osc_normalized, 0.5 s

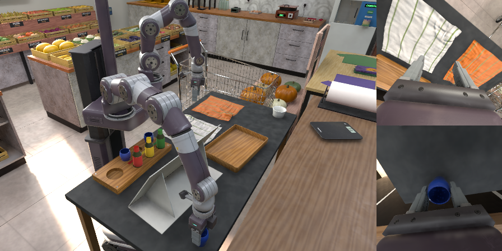R 471 -483 48, 1 0 -100, 35 94 0, 53. L 289 303 187, -1 0 -100, 0 100 0, 71. Base. Camera 530 -1016 836, -18 82 -54, 97 22 2

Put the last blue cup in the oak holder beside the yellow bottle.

[-0.116, 0.069, 0.531, -0.048, -0.018, 0.207, 0.09, 0.214, 0.464, -0.130, -0.002, -0.007, 0.167, -0.68, 0.000, 0.000, 0.000]
